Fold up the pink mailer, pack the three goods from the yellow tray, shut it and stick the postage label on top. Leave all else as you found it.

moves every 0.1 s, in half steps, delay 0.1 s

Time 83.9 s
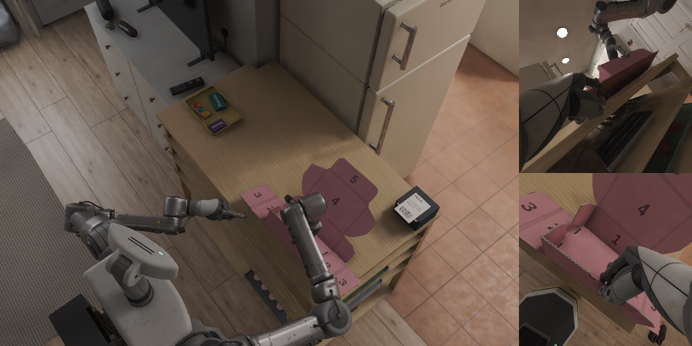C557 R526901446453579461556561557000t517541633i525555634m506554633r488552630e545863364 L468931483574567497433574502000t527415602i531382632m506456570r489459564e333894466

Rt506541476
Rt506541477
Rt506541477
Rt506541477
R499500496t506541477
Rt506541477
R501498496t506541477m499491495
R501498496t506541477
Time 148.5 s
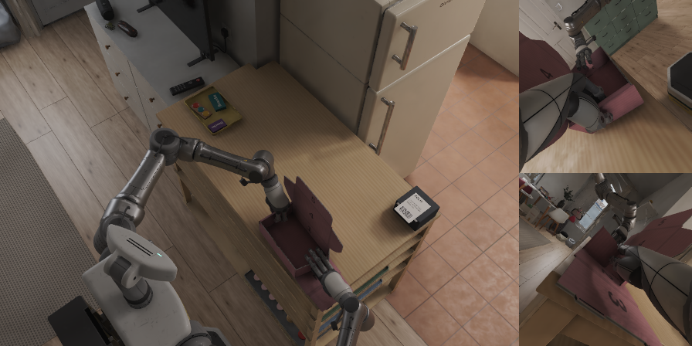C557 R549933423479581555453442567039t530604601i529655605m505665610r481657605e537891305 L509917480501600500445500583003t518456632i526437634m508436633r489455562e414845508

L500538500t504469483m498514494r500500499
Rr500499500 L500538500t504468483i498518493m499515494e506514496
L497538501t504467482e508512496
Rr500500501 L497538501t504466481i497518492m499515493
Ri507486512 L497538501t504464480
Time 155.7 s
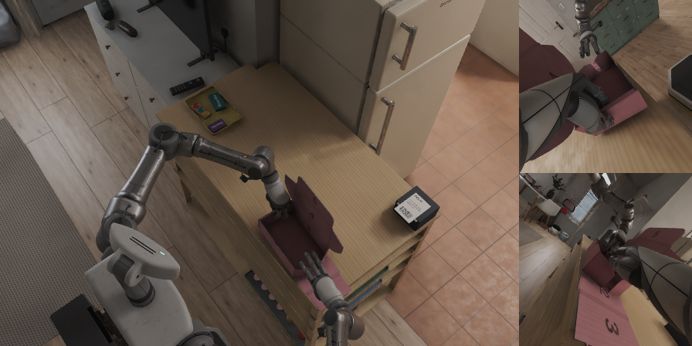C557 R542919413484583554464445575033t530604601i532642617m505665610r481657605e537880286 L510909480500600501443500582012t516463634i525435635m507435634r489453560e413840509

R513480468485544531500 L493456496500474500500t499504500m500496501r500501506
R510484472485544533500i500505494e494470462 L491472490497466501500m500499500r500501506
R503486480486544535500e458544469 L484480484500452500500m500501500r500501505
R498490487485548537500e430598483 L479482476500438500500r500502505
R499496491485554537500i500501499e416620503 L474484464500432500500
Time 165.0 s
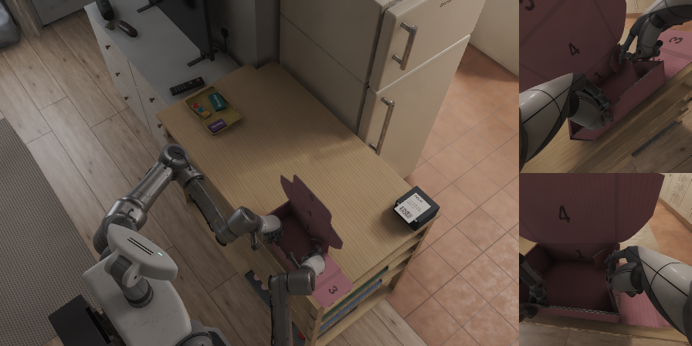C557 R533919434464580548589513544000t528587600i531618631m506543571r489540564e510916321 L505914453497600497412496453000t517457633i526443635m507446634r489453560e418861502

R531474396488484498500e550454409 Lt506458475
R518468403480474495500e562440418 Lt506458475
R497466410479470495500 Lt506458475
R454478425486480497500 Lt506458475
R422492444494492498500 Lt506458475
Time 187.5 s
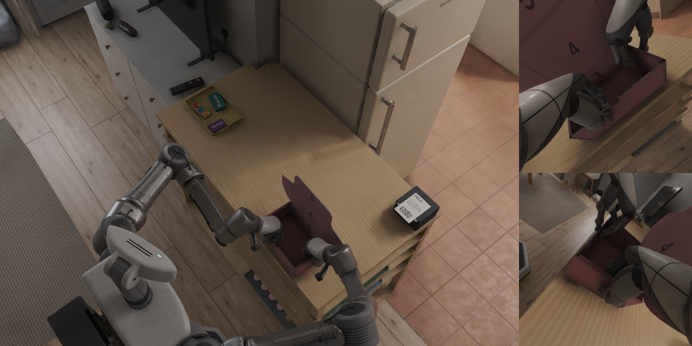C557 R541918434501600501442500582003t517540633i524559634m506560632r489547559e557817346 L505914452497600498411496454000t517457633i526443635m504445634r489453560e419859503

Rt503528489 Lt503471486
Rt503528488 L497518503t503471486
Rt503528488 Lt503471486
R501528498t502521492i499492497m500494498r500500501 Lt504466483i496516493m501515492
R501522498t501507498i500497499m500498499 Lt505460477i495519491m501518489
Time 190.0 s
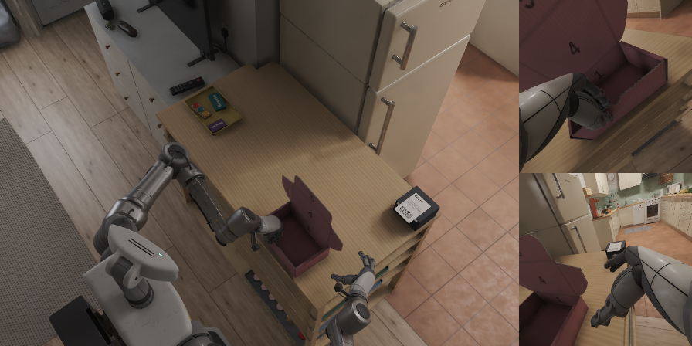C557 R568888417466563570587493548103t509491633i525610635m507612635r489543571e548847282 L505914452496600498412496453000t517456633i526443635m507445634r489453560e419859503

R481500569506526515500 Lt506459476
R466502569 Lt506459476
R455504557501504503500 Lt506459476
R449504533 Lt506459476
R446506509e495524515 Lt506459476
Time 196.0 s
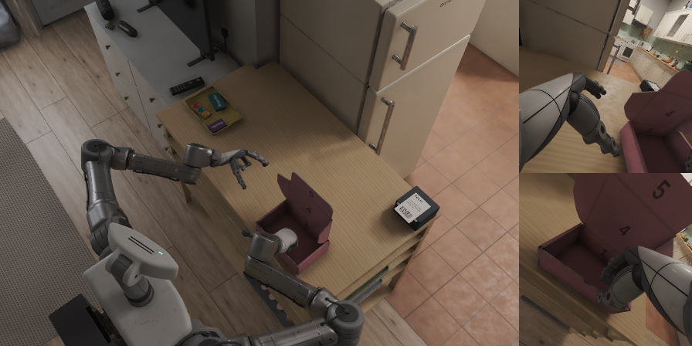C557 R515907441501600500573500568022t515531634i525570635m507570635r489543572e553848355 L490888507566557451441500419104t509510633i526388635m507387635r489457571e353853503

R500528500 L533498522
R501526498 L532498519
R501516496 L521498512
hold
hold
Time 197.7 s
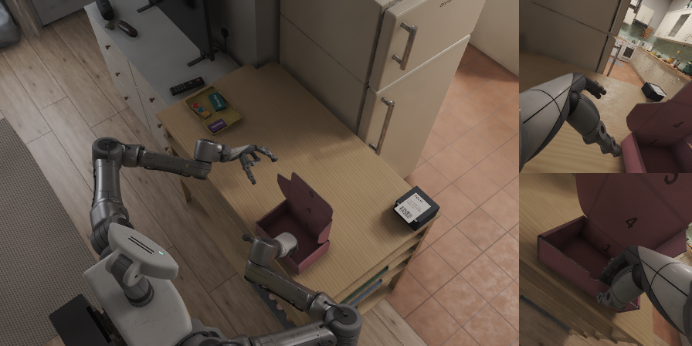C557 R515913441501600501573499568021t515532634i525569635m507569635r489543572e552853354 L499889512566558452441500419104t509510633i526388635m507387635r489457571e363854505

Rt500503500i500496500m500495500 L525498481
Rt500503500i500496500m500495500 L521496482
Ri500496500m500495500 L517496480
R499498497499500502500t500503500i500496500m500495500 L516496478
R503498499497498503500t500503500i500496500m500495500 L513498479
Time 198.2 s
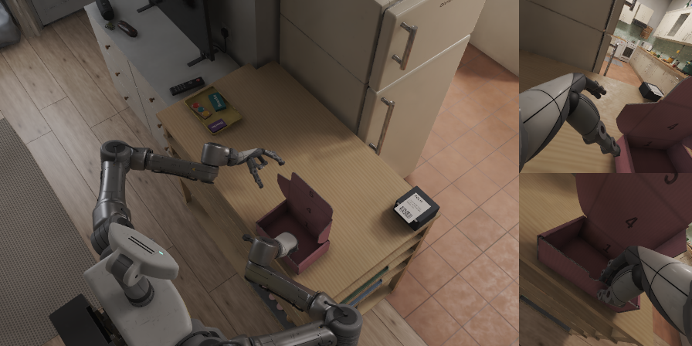C557 R515913441501600501573499568009t516537634i525563635m507561635r489543572e552853354 L505889507566558452441500419104t509510633i526388635m507387635r489457571e368859506

R506498502496498505500t500503500i500496500m500495500 L513498481
R506498502494498506500t500499500i500496500 L513498481e517512499
R504502501496498505500i500496500 L511498480e515508501
R501504498t501508498i499497499m499496498r500500499 L508498482e513508500
R499508497t503526490i498490495m499489493r500500497 L505498487e509506499
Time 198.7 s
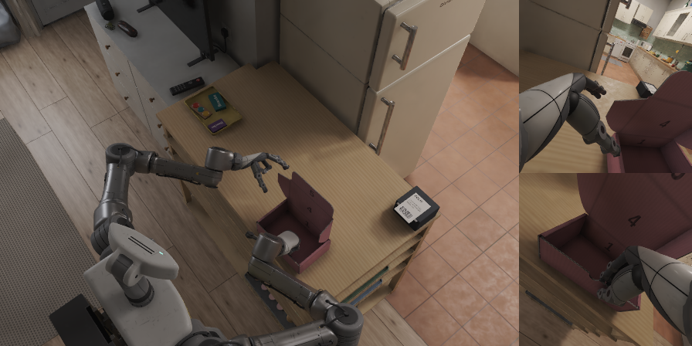C557 R516914441497600497572505569003t516537634i526557635m507555636r489543572e553851354 L509889503566558452441500419104t509510633i526388635m507387635r489457571e372862505

R499512497500500500500t505540480i496484491m498482488 Le506502500
R499510497t506542477i496482490m498480487r500500497
Rt505540477m497481488r500500497 L501498498
Rt505540478r500500497
Rt505540478r500500497
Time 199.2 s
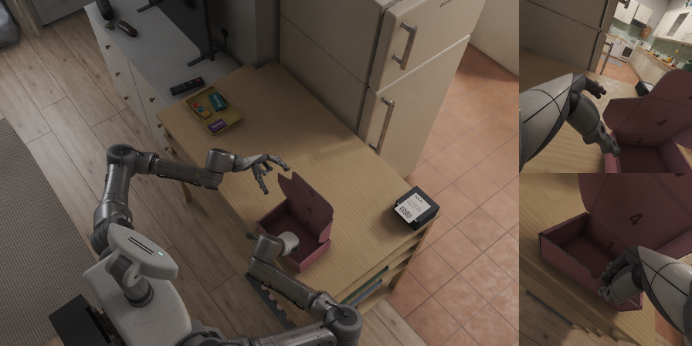C557 R516915441497600497572504570000t517542633i524555634m506554634r489543568e553852354 L510888501566558452441500419104t509510633i526388635m507387635r489457571e372863505

Rt505539478r500500497 L501500492
R499514496t505540478r500501497 L498502463500498500500
R499520496t504540478r500501497 L492504436498494499500
R499520496t505540477 L479504442
Rt505540477r500501498 L469502460
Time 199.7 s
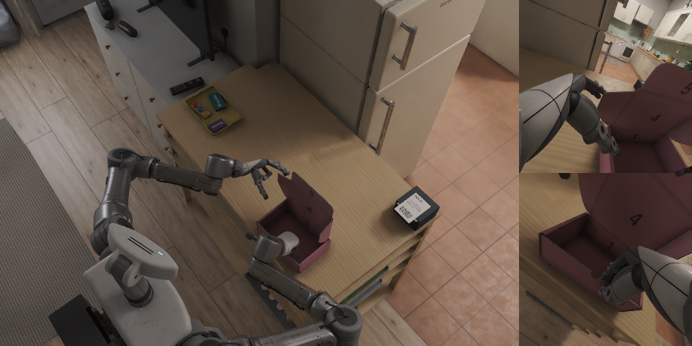C557 R516915441497600497572504570000t517542633i523555634m506554634r489544563e553852354 L509889494567557453443500418104t509510633i526388635m507387635r489457571e372868503

Rt505540477 L465500465
Rt505540477r500501499 L467498461e473502493
Rt505540477r500502499 L478498454e485508493
Rt505540477 L488498447e499518491
Rt505540477 L503498446e516526491
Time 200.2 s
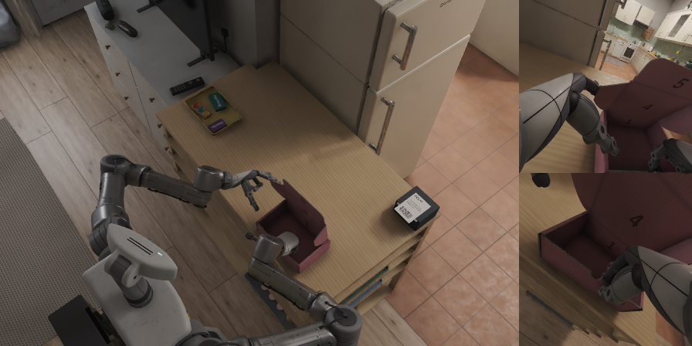C557 R516915441497600497572504570000t517541633i523555633m506553634r489546561e553852354 L500889484568557453444500417104t509510633i525386634m507387635r489457571e365872500

Rt505540477 L516498446e530528493
Rt506541477 L530500449500502500500i500504501m500503500e544530494
Rt506541477 L541500455i501507502e554528495
Rt506541477 L550502464i501512504m500505501e562522498
Rt506541477 L556502477i502516505e563514500
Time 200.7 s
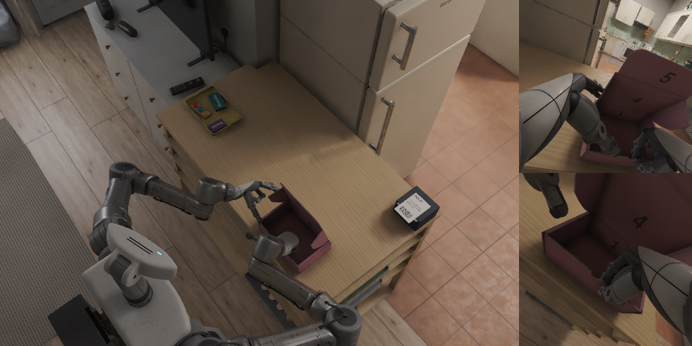C557 R516915442497600497572504570000t517541633i523555633m506553633r489547560e553852354 L504889472568557455445500417104t509510633i524380631m507386635r489457571e373880497

Rt506541477 L556502490i502519506m500500501e558506503
Rt505540477 L552500503i502517505m500499500e549498504
Rt505540477 L540498514i501511503e536492506
Rt505540477 L530500519e525490506
Rt505540477 L518500515i501501500
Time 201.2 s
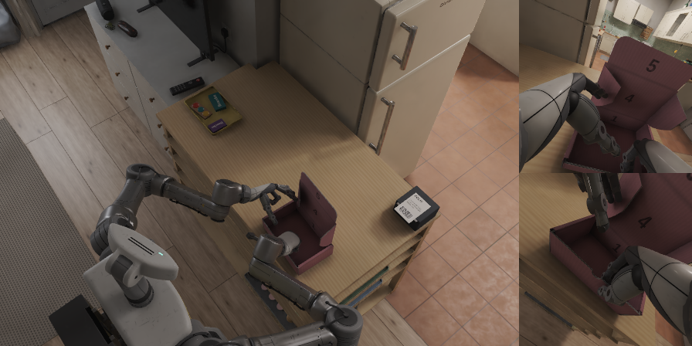C557 R517915442497600498572504569000t517542633i523556634m506553633r489547560e553852354 L518889471568557453443499418100t509510633i525400638m507388636r489457571e386882498

Rt505540477 L508500507i501497499
Rt505540477 L503498503i501494499
Rt505540477 Li501493499
Rt505540477 Li500493499
Rt505540477 Li500493498
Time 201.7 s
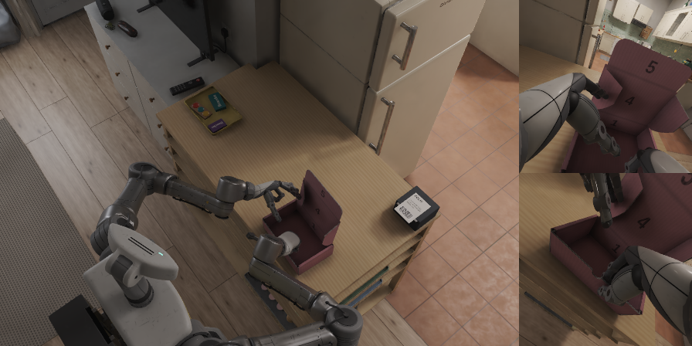C557 R517915442497600498572503569000t517542633i523556634m506553633r489547560e553852354 L520889474567557453443500418100t509510633i526400638m507388635r489457571e388881498

Rt505540477 Li500493498
Rt505540478 Li500493498
Rt505540478
Rt505540477
Rt505540477 Li500498500
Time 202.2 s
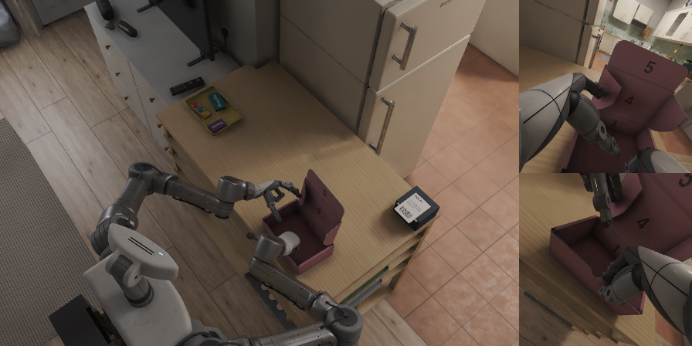C557 R517915442497600498572503569000t517542633i523556634m506553633r489547560e553852354 L520889474567557453443500418103t509510633i525394636m507388635r489457571e388881498

Rt505540478
Rt505540478 Li501499500
R493518496497494501500t505540478
R493518496497490501500t505540477 L503498499i501498499
R494518494497490501500t505540477 L504498499
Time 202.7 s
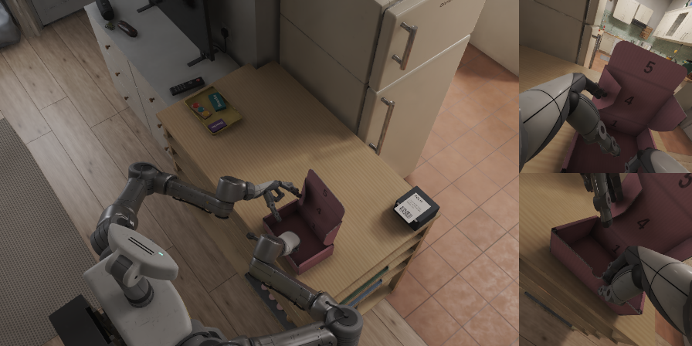C557 R517915442498600498571503570000t517542633i523556634m506553633r489547560e553852353 L520889474568557453443500418103t509510633i525394637m507388635r489457571e388881498

R494518494497488503500t505540478 L504500501
R493518496497488503500t505540478 L504500501
R494518494499490502500t505540478 L504498501i501499500
R494518494499494502500t505539478 Li501500500
Rt505539477
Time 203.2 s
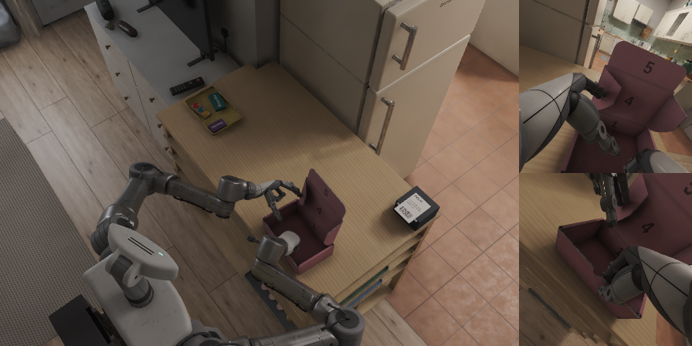C557 R517915442498600497564504577000t517542633i523557634m506553633r489547560e554851351 L521889474567557453443500418103t509510633i525394636m507388635r489457571e389880498

R493518496497498501500t505539477
Rt505539477 Li501500500
Rt503529487i499485494m499487493 L502500494500504500500t501494501i501501501m500502500
R494514494t501509497i500496498m500496498 L506500483500518500500t501491501i501503500m500505500
R494510494t500499500i499500500m500501500 L502498475500526500500t502489501i500506499m500509500
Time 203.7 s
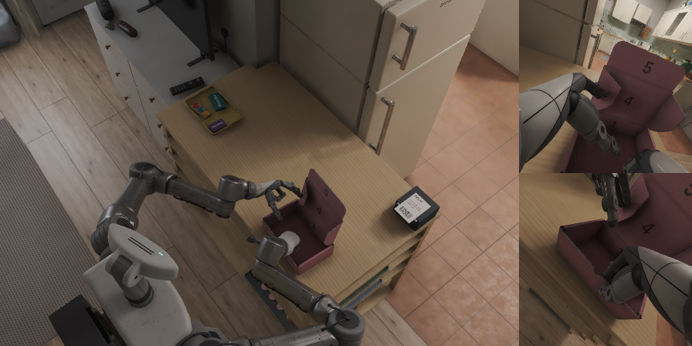C557 R517915442498600497563504577000t517542633i524558634m506553634r489547560e554851351 L522889473566557451441500419099t509507633i525395637m507388635r489457571e389880499

R493506496i499500500 L474496483500518500500t502489500i500506498m500510500
R495500496t500499500i499500500m500501500e501492504 L444496498t502489500i500505499m500511500
R495492496m500501500 L433496522t502489500i500506500m500511500
R497486497t500498499i500502499m500503500 L435496543t501495500m500511500e428456512
R499480497t499493500i501508500m500511501r500498504 L432492563t501496500m500505500e421436513
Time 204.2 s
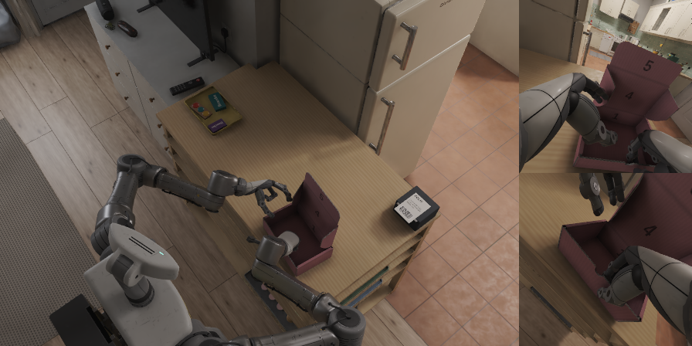C557 R516914441497600496563505577002t517540633i523560635m506555634r489547560e554850352 L511889474561557445433500426069t512490634i525406636m507405635r489457571e379874502

R501472498t498488500i502514500m500515501r500499505 L436488571503502503500i500503500m500505500e429418516
R501452498t498487501i502516500m500516501r500499506 L456490561516508514500m500502500
R505440491i502511501m500512501r500499506 L478492547529512527500i500499500m500501500
R529446470i501504501r500499505 L486492546538514538500t500492500i500502500m500503500r500500499
R552458446501502498500r500498504 L486492552544518545500t500500501i501501500m500501500r500499500
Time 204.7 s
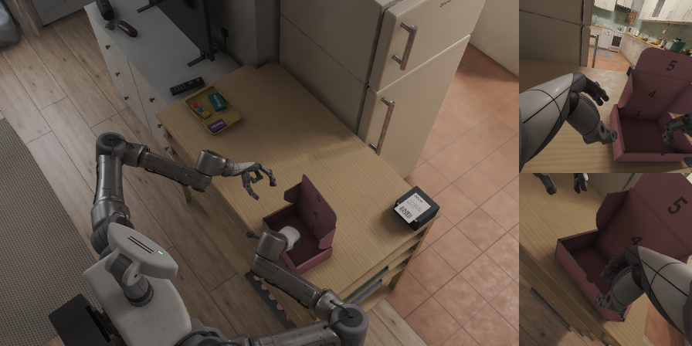C557 R517903440497600496563505578034t515526634i525577635m506574635r489545568e555843351 L498888491549572451428501430062t512488634i525408636m507410635r489457571e366850507

R569470420503506499500m500502500e521468401 L482492559546520545500t500497500i500501499m500502499
R575478403503508497500e517468381 L476496566544524545500t499503500i500501500m500499500r500500501
R576484395504508495500r500500501e507476367 L471500579541528541500i500501500
R578486394504510495500e496476361 L467504592536534538500
R582486397504510495500e486468366 L462510599530540531500
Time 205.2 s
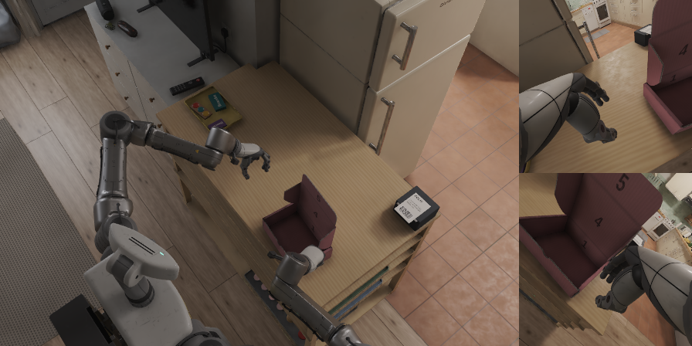C557 R537896417500600500567500574036t514525634i525577636m506577635r489543571e560835322 L490888512506598479415494448059t513486634i525411636m507411635r489457572e375826511

R583486399504510495500e476464371 L456518597524548523500t500501500e515490501
R584480402504512495500e468460377 L455520588516556514500
R585478404504512495500e460456387 L455522578510560508500
R587478405504510495500e453456395 L453526569506564502500
R588478403504510493500e448456404 L453528562503566499500
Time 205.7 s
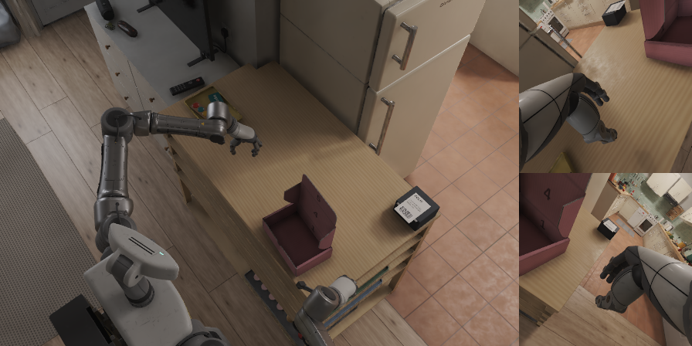C557 R560891390505600504575494566036t514525634i525577636m506577635r489543571e552824287 L478894538486599498401486493060t512487634i526411636m507411635r489457572e378822511

R588478403506512494500e445456418 L457528551499566496500
R585480406506512496500e449458434 L459528539496566492500
R572482419504510495500 L463530530495566490500
R557484437504508495500 L464528524494564487500
R541488455 L468524519493556489500
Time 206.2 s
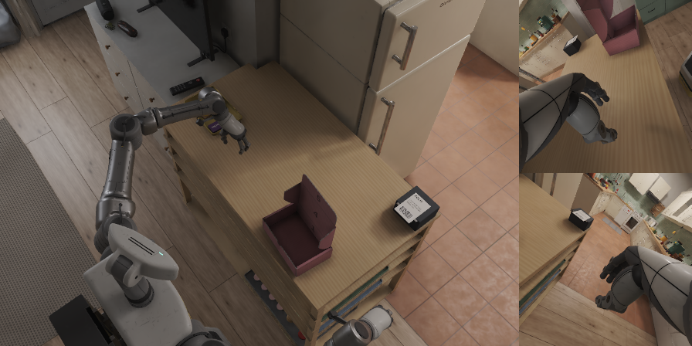C557 R583886366510599508580487559036t514525634i525577636m506577635r489543571e537812265 L467902550494600502415494552060t512487634i526411636m507411635r489457572e383831512

R525494470501504498500 L474520514494544492500
R511496485 L482514509498530495500
L488508504501520498500
R499498497 L493502502500510500500
L496500499499504502500
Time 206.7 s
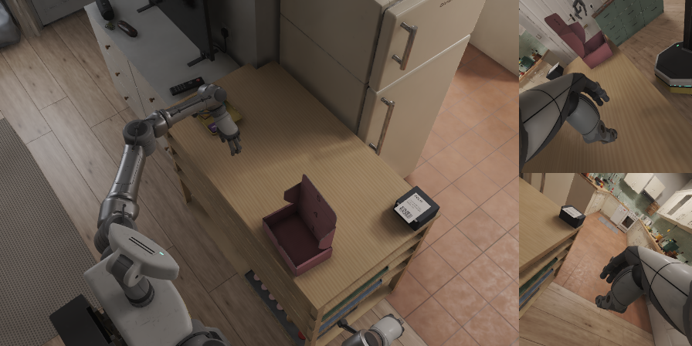C557 R588885361511599508581486557036t514525634i525577636m506577635r489543571e533810262 L463906553502600499436502577060t512487634i526411636m507411635r489457572e393838512

hold
hold
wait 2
L496498499
R496498499 L496498501
hold
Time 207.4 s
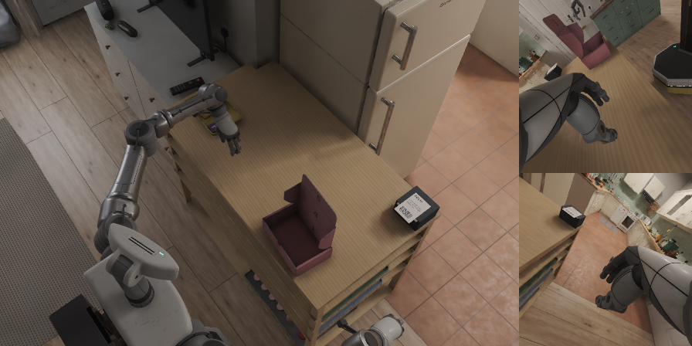C557 R588885361511599508581486557036t514525634i525577636m506577635r489543571e533810262 L462907553501600498436502577060t512487634i526411636m507411635r489457572e394839512

hold
hold
B501504499
B502514498
B505528497
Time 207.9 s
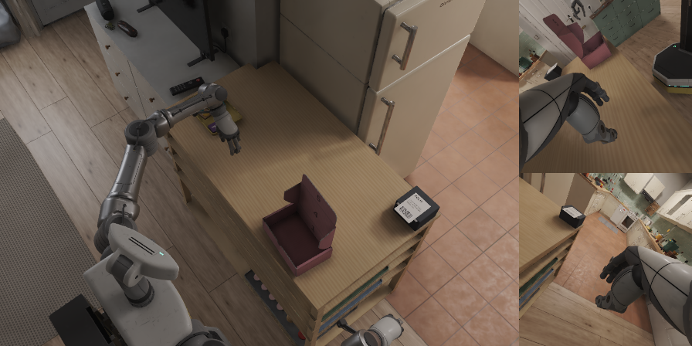C557 R587885361511599508581486556036t514525634i525577636m506577635r489543571e533810262 L462906554501600499437501577060t512487634i526411636m507411635r489457572e394839512

B507540496
B509550495
L495502502 B510556494
B510559493
B510558493
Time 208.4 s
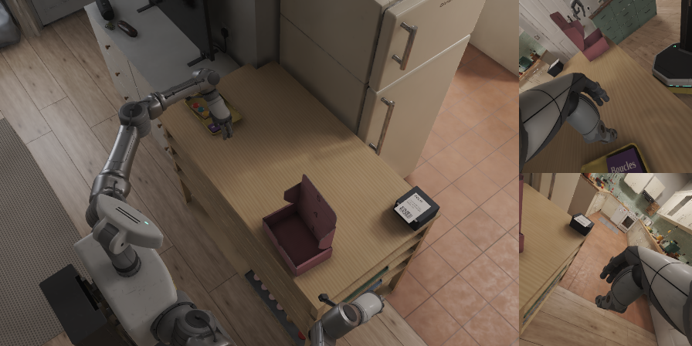C557 R574885381512599508582486555036t514525634i525577636m506577635r489543571e520810280 L453907576501600498438502578060t512487634i526411636m507411635r489457572e386839532

B509554494
B508546495
B506535496
B504522498
B502509499
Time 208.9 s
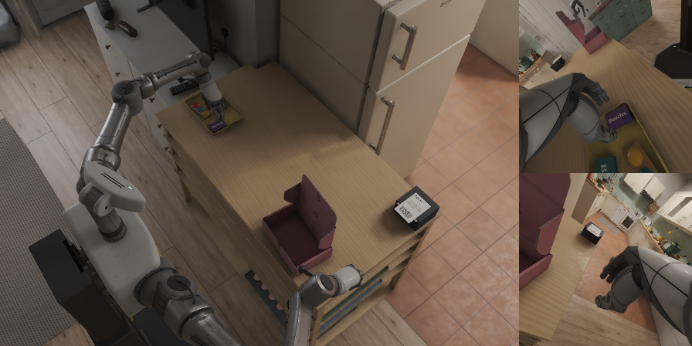C557 R562885400512599507583486553036t514525634i525577636m506577635r489543571e505810301 L445907598501600498440502580060t512487634i526411636m507411635r489457572e376839557

hold
hold
hold
R496496505
hold
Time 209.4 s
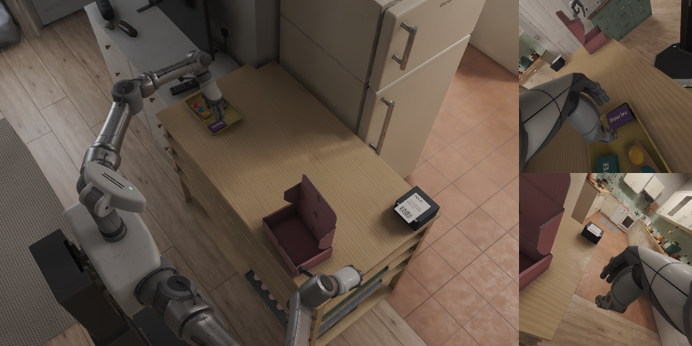C557 R563885399512599508584486553036t514525634i525577636m506577635r489543571e504810303 L445906597501600499440501580060t512487634i526411636m507411635r489457572e375839559

hold
hold
hold
L503518492505504504500
L504538489509508505500
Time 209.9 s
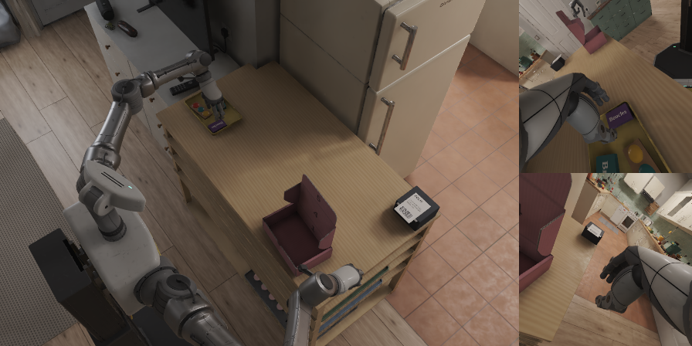C557 R562885400512599508584486553036t514525634i525577636m506577635r489543571e504810303 L445907598500600499440501580060t512487634i526411636m507411635r489457572e375839559

L505544491509506505500
L503538492507504504500
L500532494
L499526497
L497520501
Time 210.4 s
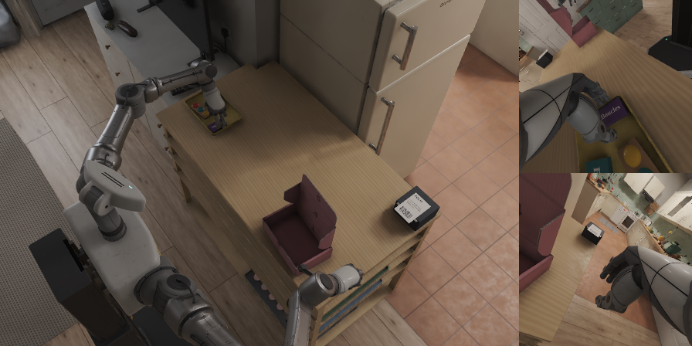C557 R563885400512599508584486553036t514525634i525577636m506577635r489543571e504810303 L446918596496600505443494582060t512487634i526411636m507411635r489457572e377843558

L496512501
L491504508
L487504514
L483504518
L484504516
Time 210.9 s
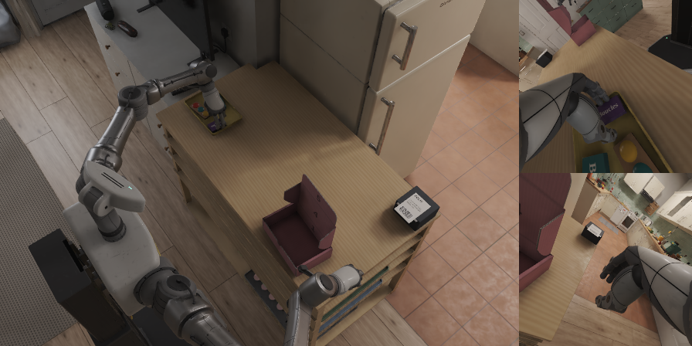C557 R563885400512599508584486553036t514525634i525577636m506577635r489543571e504810303 L445920598497600504444495582061t512487634i526410636m507410635r489457572e379845558

L494504504498500499500
L503506492495500496500m500502501
L503512492495500496500
L499514496495500496500i500500499
L499508497497500497500
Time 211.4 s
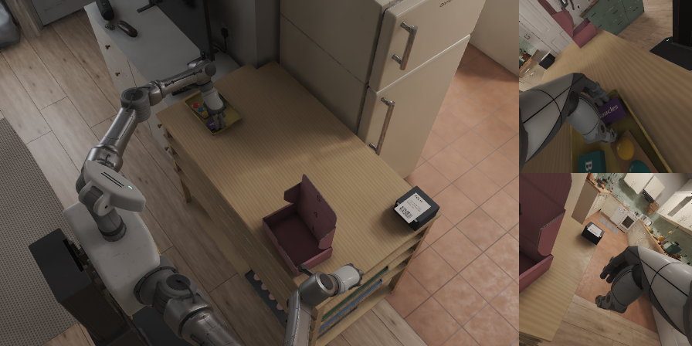C557 R562885400512599508584486553036t514525634i525577636m506577635r489543571e504810303 L445922599500600500443499582060t512487634i526411636m507411636r489457572e381847557

L497504497m500500499
L497500497
Li500500501
Lm500499500
hold
Lt500498500i500502500m500501500
Lt501495500i500505500m500505500
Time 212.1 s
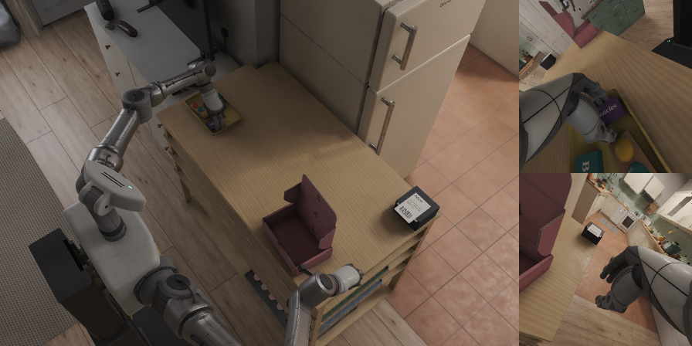C557 R562885400512599508584486553036t514525634i525577636m506577635r489543571e504810303 L445923599501600499444501583060t512487634i526411636m507412635r489457572e382849557

Lt501492500i500508500m500508500
Lt502490500i500510500m500511500
Lt502489500i500511500m500511500
Lt502490500i500506500m500510500
Lt500499500i500501500m500500499
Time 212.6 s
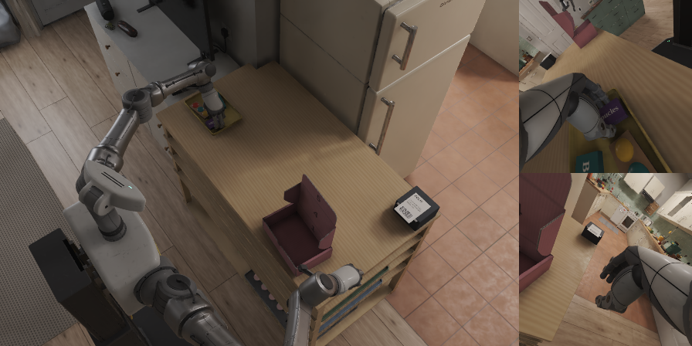C557 R562885400512599508584486553036t514525634i525577636m506577635r489543571e504810303 L445923599501600500444501583041t514479634i526421636m507422636r489457572e382849557

Lt500494499i499502499m500501499r500500497
Lt500493498i499503499
Lt501490498i499506499m500505499r500500497
Lt501491499i500506499r500500497
Lt501492499r500500497
Lt501492499r500500497
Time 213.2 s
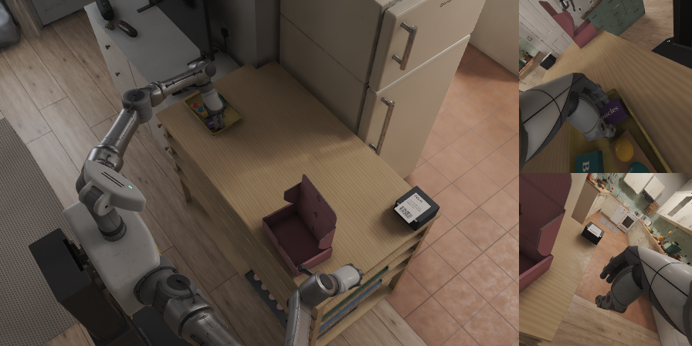C557 R562885400512599508584486553036t514525634i525577636m506577635r489543571e504810303 L445923599501600500444501583041t514479634i526421636m507422635r489457568e382849557

L499494497t501491499r500499497
L500482494
L502466488500496500500e483478507
L510450470500488500500t501491499r500499498e458466513
L522442448500480500500e434460509
